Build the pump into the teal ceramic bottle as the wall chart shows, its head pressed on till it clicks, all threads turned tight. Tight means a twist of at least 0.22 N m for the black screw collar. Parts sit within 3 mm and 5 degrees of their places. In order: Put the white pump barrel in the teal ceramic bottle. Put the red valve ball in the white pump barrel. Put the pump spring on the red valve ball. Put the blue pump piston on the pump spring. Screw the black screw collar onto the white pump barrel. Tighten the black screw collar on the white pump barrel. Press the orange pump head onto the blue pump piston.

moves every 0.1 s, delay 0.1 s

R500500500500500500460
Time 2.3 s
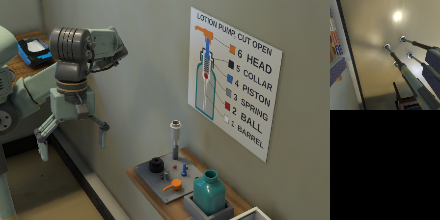C532 R449653451495599484410488458120e459631542

R505501507500499500460
R513504517501499500460
R522506529502498500460
R528507537502496500460
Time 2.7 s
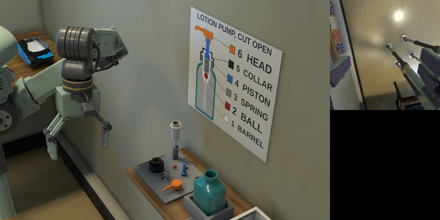C532 R452654456495599485411489457104e458632545

R531507542502495500460
R533507543503495500460
R533507543504495499460e484500532
R533507543504494499467e482497530
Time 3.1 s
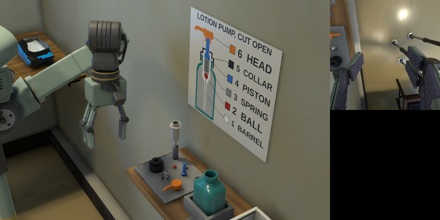C532 R468657476496599488414490449063e453636562

R532506543504494499500e484499526
R532508543504494500500e481494524
R533508543504494499500e482494521
R532508543504494499500
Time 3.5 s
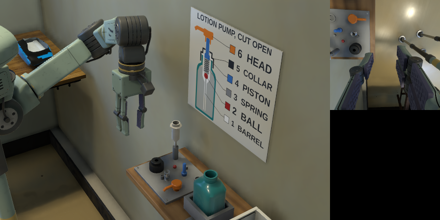C532 R482660495497600493419494441040e446635573

R532508542503494499500
R533509542503494499500
R533511543503495498500e489499512
R532513542503495498500e488494510
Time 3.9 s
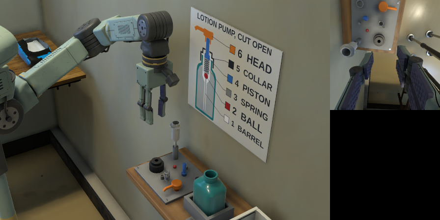C532 R494664511498600497424496435040e443637577

R526514535503496499500
R520516527502497499500
R512512515
R505505506
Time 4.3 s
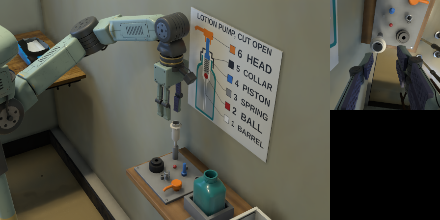C532 R505671525500600499428499431040e440638582

R501501500
hold
hold
hold
R505509499
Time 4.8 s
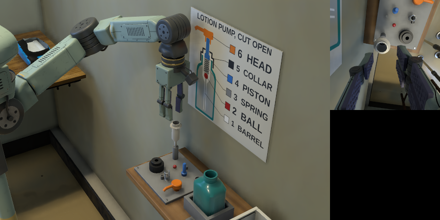C532 R505671525500600500428500431040e440638582

R510518498
R508521499
R503518500
R500510500
